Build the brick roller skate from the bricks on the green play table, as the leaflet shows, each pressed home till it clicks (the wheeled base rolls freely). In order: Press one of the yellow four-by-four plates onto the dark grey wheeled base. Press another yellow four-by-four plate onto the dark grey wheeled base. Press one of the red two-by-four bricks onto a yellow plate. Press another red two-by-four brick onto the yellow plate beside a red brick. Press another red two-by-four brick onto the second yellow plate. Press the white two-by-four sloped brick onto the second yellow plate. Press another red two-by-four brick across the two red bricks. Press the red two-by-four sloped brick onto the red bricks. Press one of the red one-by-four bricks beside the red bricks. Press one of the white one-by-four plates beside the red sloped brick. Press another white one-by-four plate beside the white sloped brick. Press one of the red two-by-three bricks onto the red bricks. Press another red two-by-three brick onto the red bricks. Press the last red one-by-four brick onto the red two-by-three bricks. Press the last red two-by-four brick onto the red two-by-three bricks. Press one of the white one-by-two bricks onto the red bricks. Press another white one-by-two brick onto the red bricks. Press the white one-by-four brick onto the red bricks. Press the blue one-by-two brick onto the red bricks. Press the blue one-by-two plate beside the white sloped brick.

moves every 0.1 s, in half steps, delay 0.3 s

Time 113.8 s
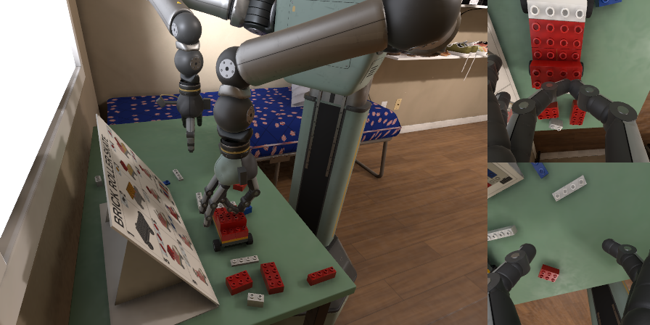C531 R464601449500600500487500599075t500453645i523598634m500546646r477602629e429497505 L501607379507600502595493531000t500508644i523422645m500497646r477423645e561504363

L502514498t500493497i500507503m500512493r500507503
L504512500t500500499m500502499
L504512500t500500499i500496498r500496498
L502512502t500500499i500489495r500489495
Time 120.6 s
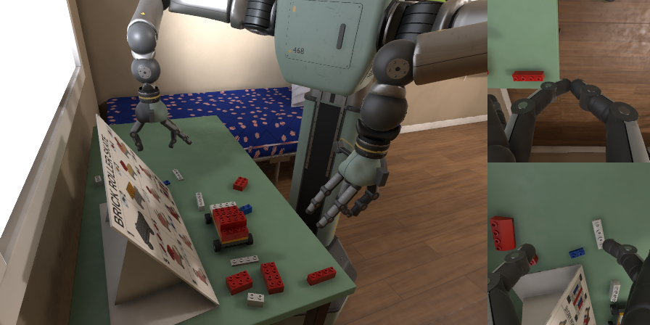C531 R434609452502600501596498527076t500452645i523598634m500546646r477602629e428506518 L563601372500600500595500531000t500510644i523410639m500496647r477409639e628501352

R476504502498536500500
R476504502500536500500e499498494 Lm500504498
R476506502500536500500
R476506500500536500500 L502500500
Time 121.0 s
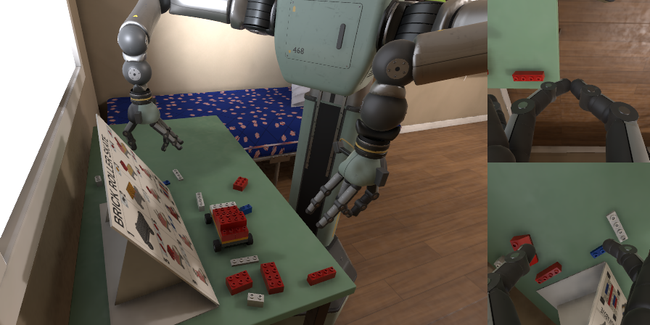C531 R428611452502600500600498498076t500452645i523598634m500546646r477602629e428507519 L563601372500600500595500531000t500510644i523410639m500496647r477409639e628501352

R478506500500536500500
R478504498498538500500
R478504498498538500500
R480504498500536500500
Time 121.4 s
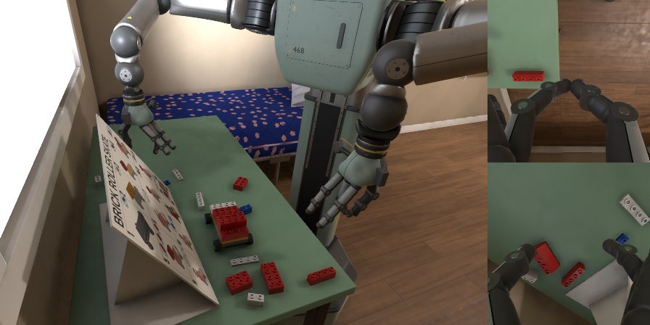C531 R423612453503600499596497471076t500452645i523598634m500546646r477602629e428508519 L563601372500600500595500531000t500510644i523410639m500496646r477409639e628501352

R481506494500536500500
R481506492500538500500 Lt500498499
R481504492500538500500 Lm500503498
R483504492500536500500
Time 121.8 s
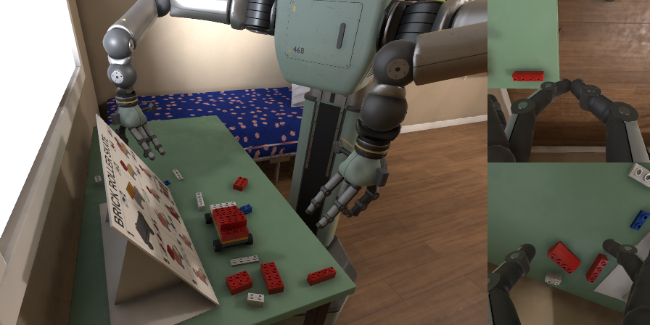C531 R417614452503600498584497446076t500452645i523598634m500546646r477602629e428509519 L563601372500600500595500531000t500510645i523410639m500496646r477409639e628501352

R485504488498536500500e498502484
R487504487498536500500e500500478
R486502485500536500500
R488502483500536500500
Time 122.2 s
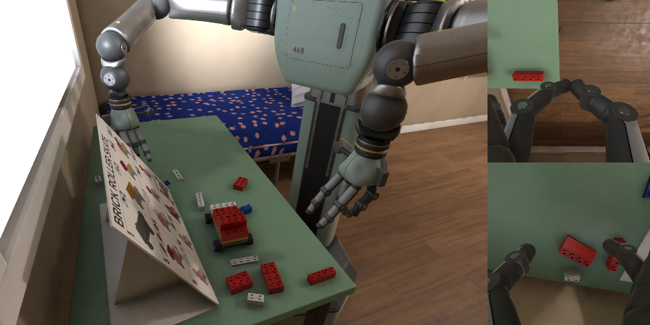C531 R413615450502600498565497424076t500452645i523598634m500546646r477602629e428511516 L563601372500600500595500531000t500510644i523410639m500496646r477409639e628501352

R488504481498538500500
R490504479498538500500
R492504477500536500500
R494506479500532502500
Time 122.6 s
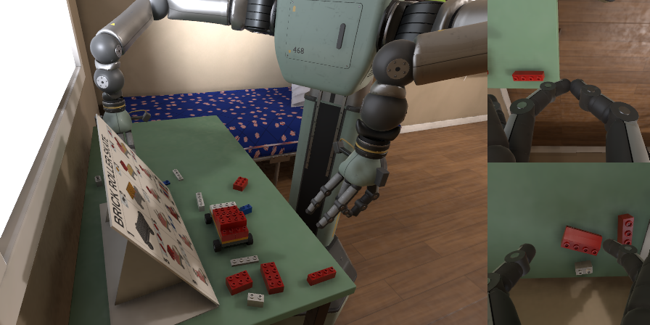C531 R410616446502600497542497409076t500452645i523598634m500546646r477602629e427512512 L563601372500600500595500531000t500510644i523410639m500496646r477409639e628501352

R496510480498528502500
R499510488498520500500
R500504496
hold
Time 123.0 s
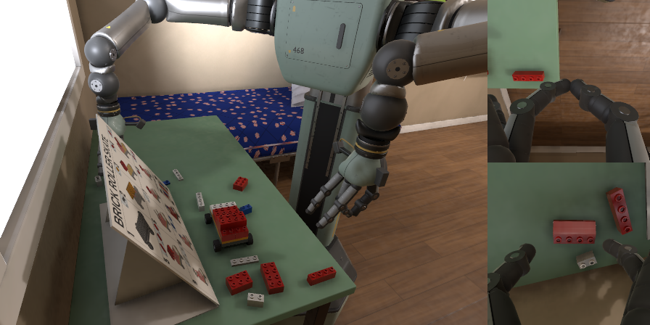C531 R407618441501600496516496401076t500452645i523598634m500546646r477602629e427514508 L563601372500600500595500531000t500510644i523410639m500496646r477409639e628501352

hold
R502520500500498500500
R504542498500496500500
R504548500
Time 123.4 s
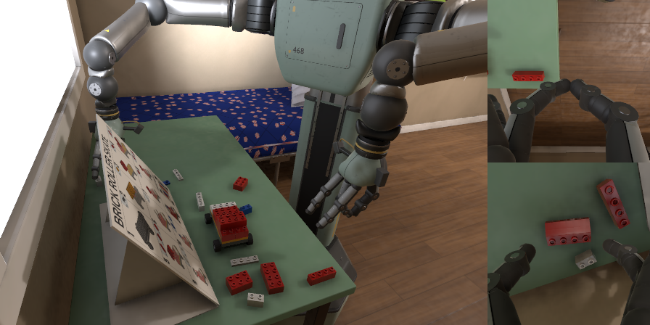C531 R407619439500600496507496400076t500452645i523598634m500546646r477602629e427515506 L563601372500600500595500531000t500510644i523410639m500496646r477409639e628501352

R502540502
R502522502
hold
hold
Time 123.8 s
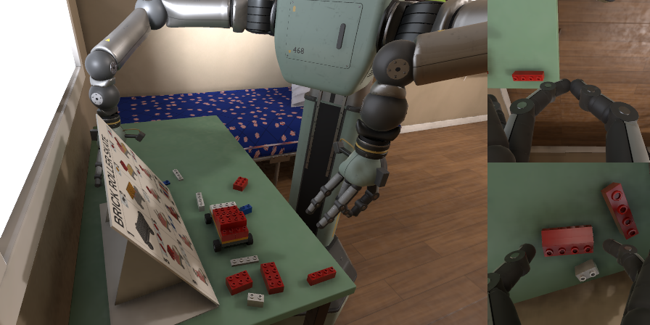C531 R407627439501600496509496400076t500452645i523598634m500546646r477602629e427518504 L563601372500600500595500531000t500510644i523410639m500496646r477409639e628501352

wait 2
Rt500503500m500496500
Rt500507500m500493500
Rt500510500m500490500
Rt500510500m500495500
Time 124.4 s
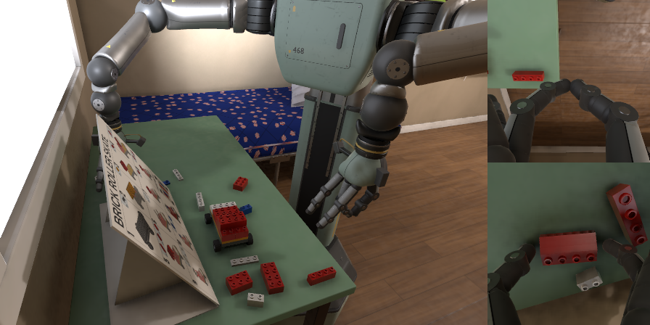C531 R407630439500600496509496400076t500452645i523598634m500546646r477602629e427520503 L563601372500600500595500531000t500510644i523410639m500496646r477409639e628501352

Rt500504500m500495500
Rt500504499m500491499
Rt500517497i500502498m500470493r500496504
Rt500530492i500499501m500455483r500494505
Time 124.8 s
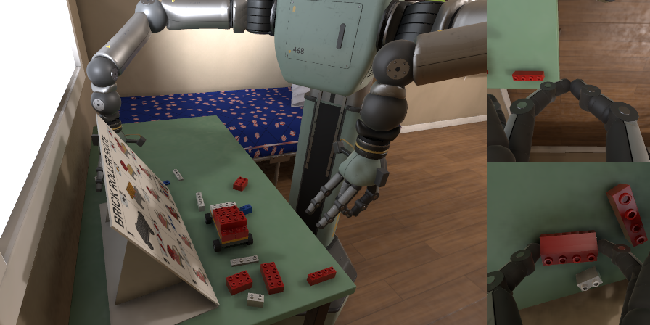C531 R407630439500600496509496400061t500460645i523598634m500539646r477602629e427520503 L563601372500600500595500531000t500510644i523410639m500496646r477409639e628501352

R502488500t500535489i500496503m500451479r500494505
R502468500t500536488i500495503r500494505e500480500
R505458506500498500500t500533490i500495503m500454481r500494505
R510458517500492500500t500531491i500493504m500456483r500493505
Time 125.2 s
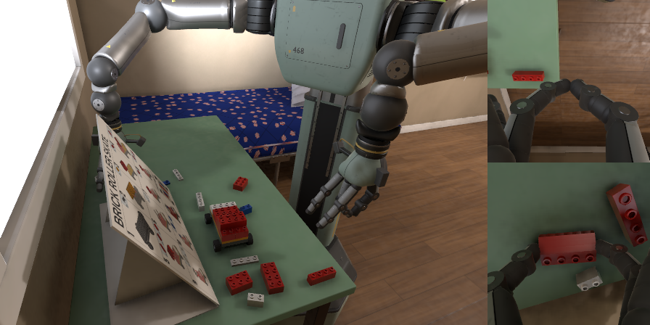C531 R407629439500600496509496400057t500461645i523596635m500535646r477598633e427520503 L563601372500600500595500531000t500510644i523410639m500496646r477409639e628501352

R518464534500482500500t500530492i500493504m500458484
R529466551500472502500t500529493i500493504m500459486
R540470558500468500500t500528493i500493504m500460486r500495503
R546470552500464500500i500493503r500495503
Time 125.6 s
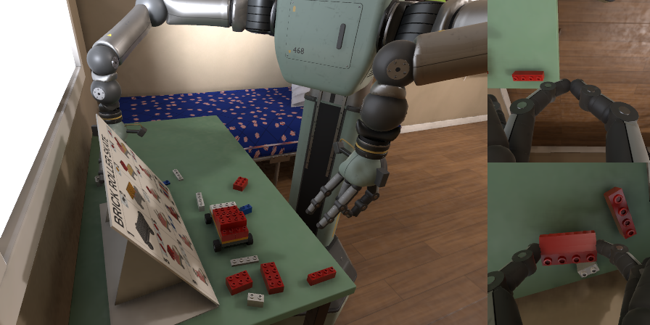C531 R408621441501600495513495401057t500462644i523589640m500536646r477591639e427515507 L563601372500600500595500531000t500510644i523410639m500496646r477409639e628501352

R548470541502462500500t500527493m500461486r500495503
R553472527502464500500
R557474510500466500500e503486514
R560478496500464500500
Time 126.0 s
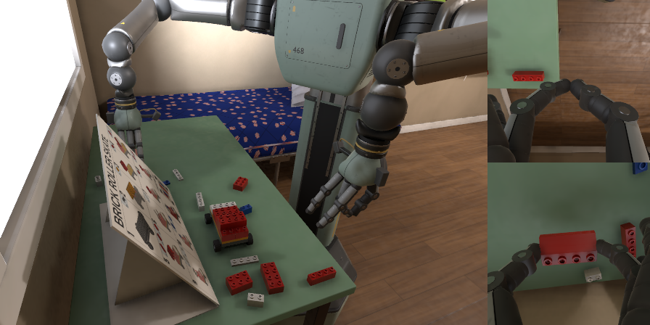C531 R417615453501600495538495407057t500462644i523580644m500536646r477586642e428513521 L563601372500600500595500531000t500510644i523410639m500496646r477409639e628501352

R562480478502464500500
R564484461502464500500
R565486449500464500500
R566488443500464498500
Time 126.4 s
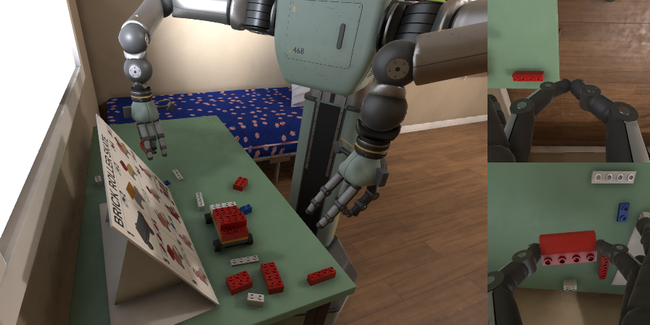C531 R430610454502600496561496421057t500462644i523578645m500536646r477584643e429510525 L563601372500600500595500531000t500510644i523410639m500496646r477409639e628501352

R568488439500464498500e498486420
R566488437500464500500e503482411
R568488435500464500500e507486409
R569490431500464500500t500526494i500499501m500462487r500498501e512490404
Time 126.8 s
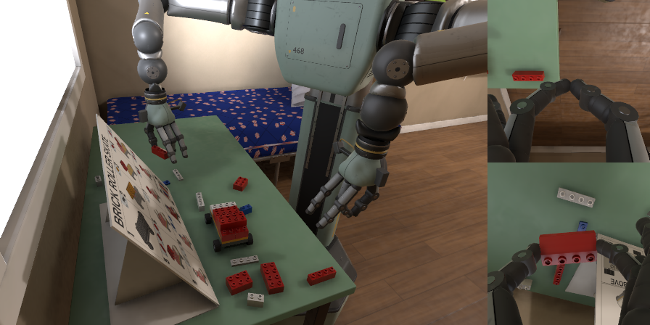C531 R444607442503600497580496441057t500462644i523578645m500536646r477584643e428508513 L563601372500600500595500531000t500510644i523410639m500496646r477409639e628501352

R567492431500464500500e518490404
R567490431498464498500
R567490433498464498500
R567492433500464500500
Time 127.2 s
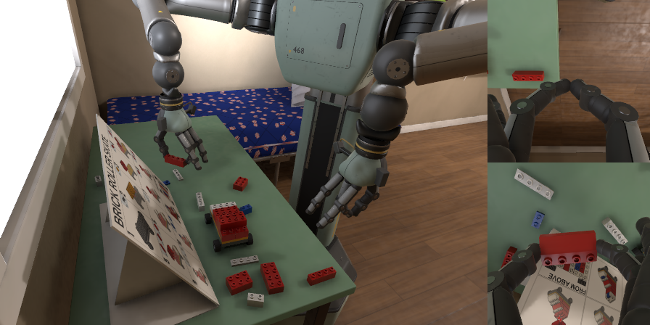C531 R458605428503600499594496465057t500462644i523578645m500536646r477583643e429505494 L563601372500600500595500531000t500510644i523410639m500496646r477409639e628501352

R569492431500464500500
R567494431500464500500e549490410
R567496429500464500500
R569500427498466500500
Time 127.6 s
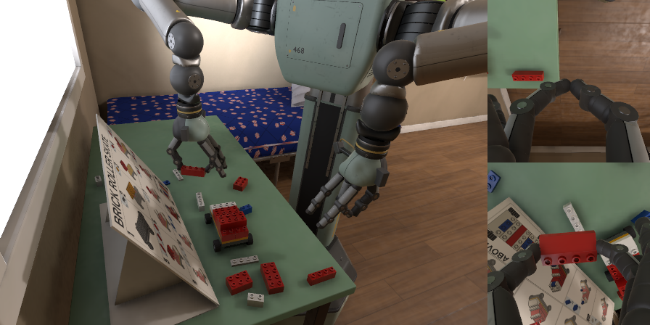C531 R473604412504600500600496492057t500461644i523577645m500536646r477582644e435504474 L563601372500600500595500531000t500510644i523410639m500496646r477409639e628501352

R565506431498468498500
R556508438500472500500
R541512453500478500500
R526518475498486500500
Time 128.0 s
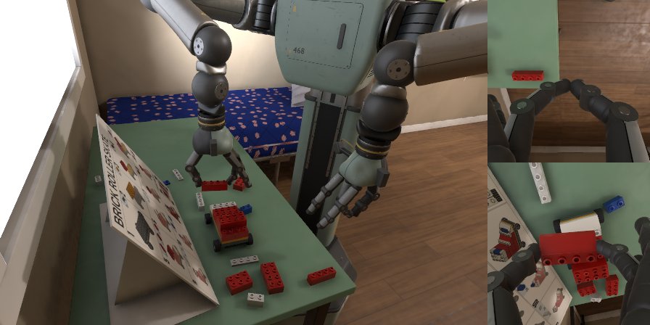C531 R488604396504600501598496519057t500461644i523577645m500536646r477582644e447502455 L563601371500600500595500531000t500510644i523410639m500496646r477409639e628501352

R511516491
R502508500
hold
R498498502500500500500
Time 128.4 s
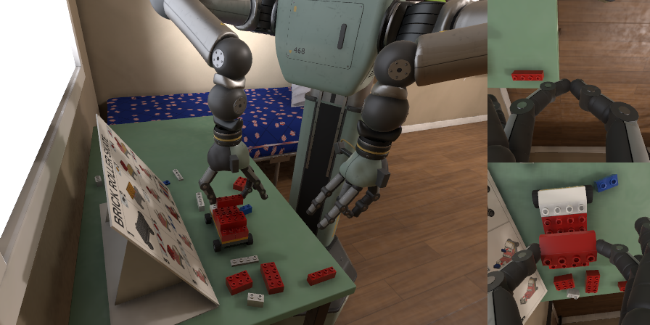C531 R496607387504600502594496533057t500461644i523577645m500536646r477582644e457505444 L563601371500600500595500531000t500510644i523410639m500496646r477409639e628501352

R500498502
hold
R498502502498500500500
R496510500496500498500
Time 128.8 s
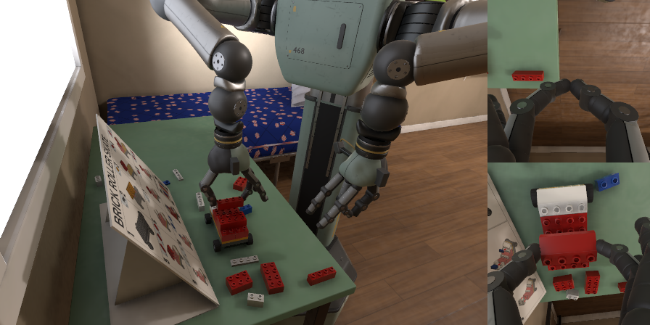C531 R496608387504600501594496533057t500461644i523577645m500536646r477582644e457505443 L563601372500600500595500531000t500510644i523410639m500496646r477409639e628501352

R496516500
R498518500
R502518500
R502516500
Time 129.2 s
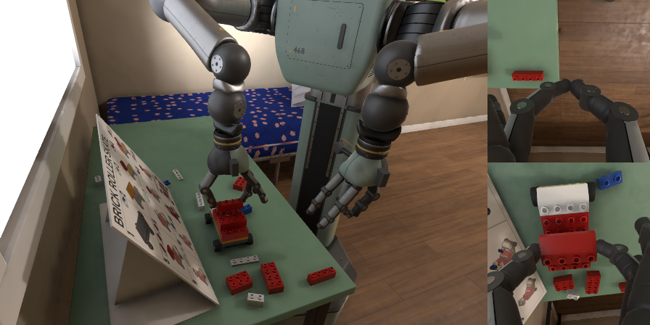C531 R495609386504600500594496533057t500461644i523577645m500536646r477582644e457506444 L563601372500600500595500531000t500510644i523410639m500496646r477409639e628501352

R500512502
hold
hold
R500498502
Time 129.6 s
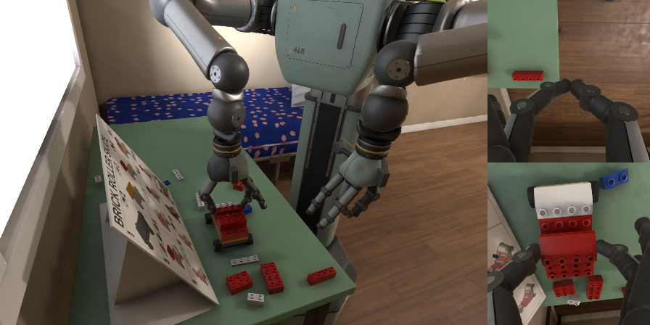C531 R496613386504600500594496533057t500461644i523577645m500536646r477582644e457509443 L563601371500600500595500531000t500510644i523410639m500496646r477409639e628501352

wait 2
R500498502
R500500502502500502500
R500504502
R500504502
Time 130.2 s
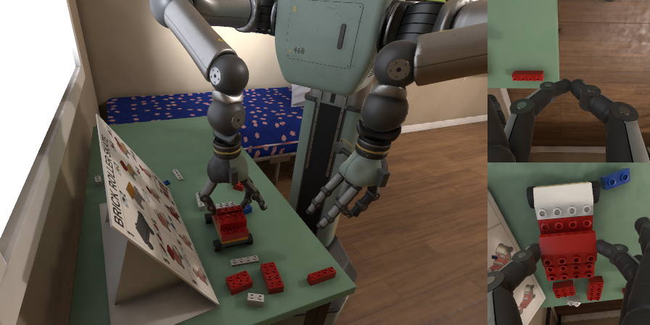C531 R496614386504600500594496533057t500461644i523577645m500536646r477582644e457510443 L563601371500600500595500531000t500510644i523410639m500496646r477409639e628501352

hold
hold
R500506504
R500512504
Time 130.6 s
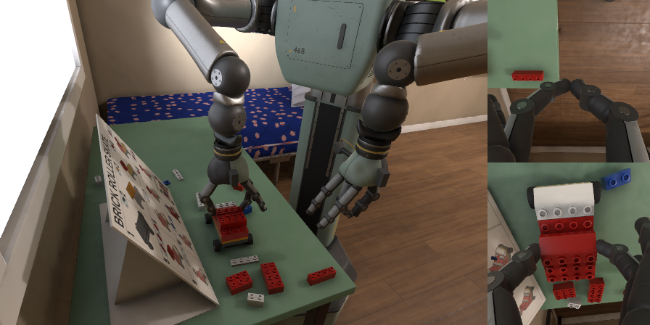C531 R496615386504600501594496533057t500461644i523577645m500536646r477582644e458510442 L563601371500600500595500531000t500510644i523410639m500496646r477409639e628501352

R498518504e504504496
R499522506e504506496
R499526508e500518498
R499530508e498524498
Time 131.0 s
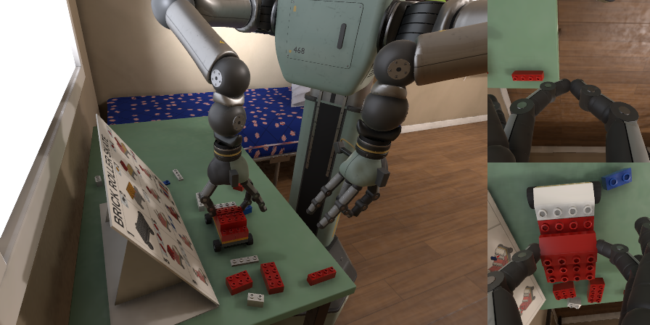C531 R496615385504600500594496533057t500461644i523577645m500536646r477582644e458510442 L563601372499600500595500531000t500510644i523410639m500496646r477409639e628501352

Re502514496
hold
Rt500527493m500460487r500499500
hold
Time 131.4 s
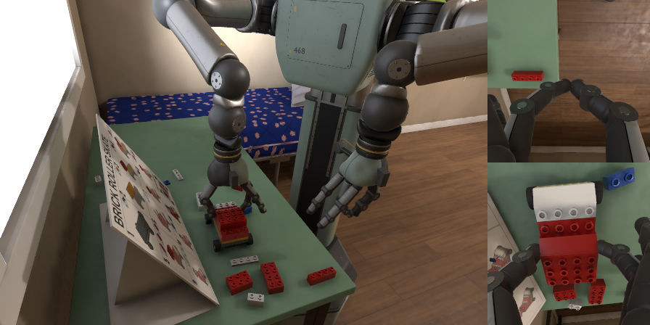C531 R495616386503600500594497533057t500462644i523577645m500536645r477582644e458510442 L563601372499600500595500531000t500510644i523410639m500496646r477409639e628501352

Rt500521496m500469493 L498498500500502500500m500503499r500496497
R501516506t500507499m500489499r500501500 L496500496500516500500t500508501i500497498m500492501r500492494
R501508506500500500500t500499500m500500501 L493502493500530500500t500526502i500491494m500471503r500494496
R500502504 L491502493500536500500t500536501i500489491m500459501r500490491
